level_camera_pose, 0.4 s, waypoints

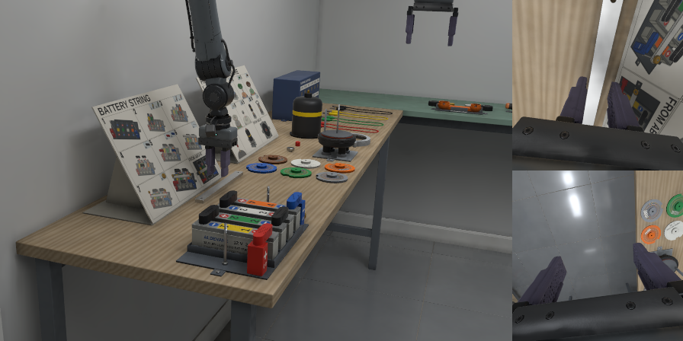R 456 93 1559, 0 100 0, -94 0 34, 94. L -91 460 1533, 0 100 0, -94 0 34, 31. Base. Camera 516, 1 29 96, 100 -3 0
R614523640500600500406500534094 L477615633500600500406500534031 B500500500

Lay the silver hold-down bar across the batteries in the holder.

L479625639500600500406500534000
